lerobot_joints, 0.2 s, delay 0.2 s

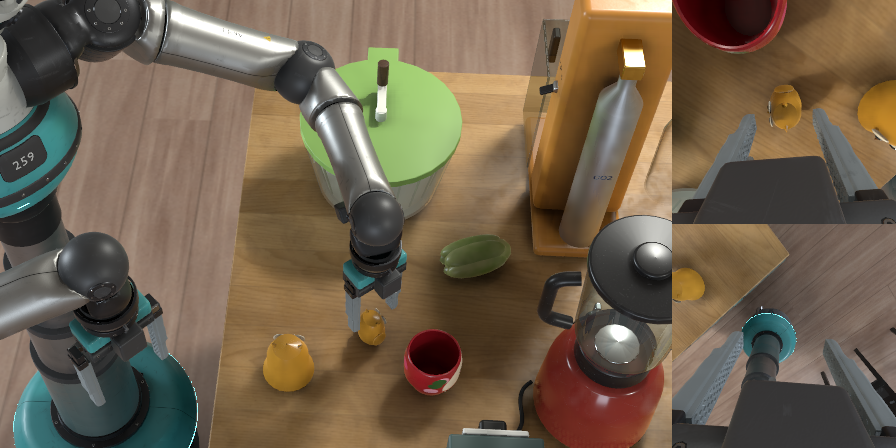R joints 98 31 -83 100 -81 100 -110, 397 -68 282, 0 0 -100, 0 -100 0, 80. L joints 50 50 -53 85 65 -91 19, 442 293 71, 1 0 -100, -13 -99 0, 56. Torso joints 388. Camera 995 -283 1418, -43 39 -82, 67 74 0
{"right_j1.pos": 98.1, "right_j2.pos": 31.3, "right_j3.pos": -83.0, "right_j4.pos": 100.0, "right_j5.pos": -81.1, "right_j6.pos": 99.8, "right_j7.pos": -110.0, "right_grip.pos": 100, "left_j1.pos": 49.7, "left_j2.pos": 50.2, "left_j3.pos": -52.5, "left_j4.pos": 85.1, "left_j5.pos": 64.9, "left_j6.pos": -91.4, "left_j7.pos": 19.0, "left_grip.pos": 70, "t1.pos": 387.9}

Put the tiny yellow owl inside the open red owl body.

{"right_j1.pos": 98.1, "right_j2.pos": 31.3, "right_j3.pos": -83.0, "right_j4.pos": 100.0, "right_j5.pos": -81.1, "right_j6.pos": 99.8, "right_j7.pos": -110.1, "right_grip.pos": 100, "left_j1.pos": 47.9, "left_j2.pos": 49.2, "left_j3.pos": -53.2, "left_j4.pos": 83.1, "left_j5.pos": 63.6, "left_j6.pos": -88.5, "left_j7.pos": 18.2, "left_grip.pos": 70, "t1.pos": 387.9}
